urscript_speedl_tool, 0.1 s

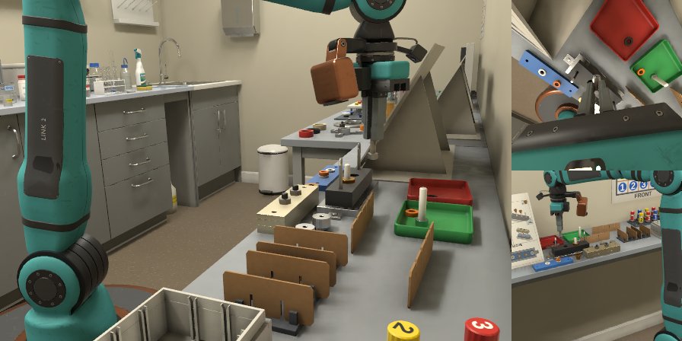R 202 128 766, 0 100 0, 52 0 -85, 9. Camera 244, -1 24 97, 100 4 0

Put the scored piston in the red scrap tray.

speedl(in_tool([0.158, 0.102, 0.039, -0.01, 0.03, 0.14]), a=5)
rq_move(239)
